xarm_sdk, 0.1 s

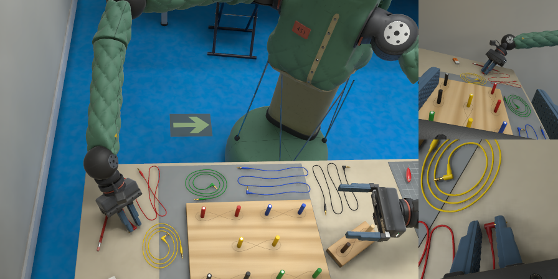R 1001 -129 18, 15 57 -81, 97 -26 0, 17. L 771 344 252, 50 -86 -7, -86 -51 6, 110. Camera 1390 244 1122, -55 -26 -79, -53 85 9
right.set_servo_cartesian([1001.0, -129.0, 17.7, -179.9, -36.2, 75.0])
right.set_gripper_position(135)
left.set_servo_cartesian([770.6, 344.4, 251.7, 140.3, -84.9, -19.9])
left.set_gripper_position(850)

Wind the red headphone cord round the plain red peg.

right.set_servo_cartesian([1001.4, -132.7, 16.2, -179.9, -40.7, 74.5])
left.set_servo_cartesian([770.6, 343.7, 252.0, 141.4, -84.9, -21.0])
